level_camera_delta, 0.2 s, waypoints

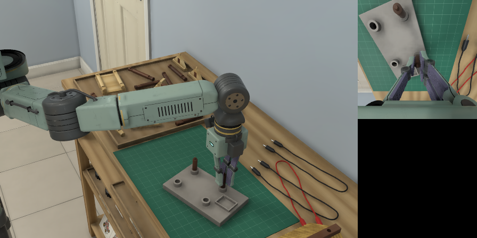R 120 720 801, 0 100 0, 88 0 48, 10. Base. Camera 779, 1 56 83, 100 -1 0

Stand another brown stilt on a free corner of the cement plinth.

R500505501500500500490 B500500500
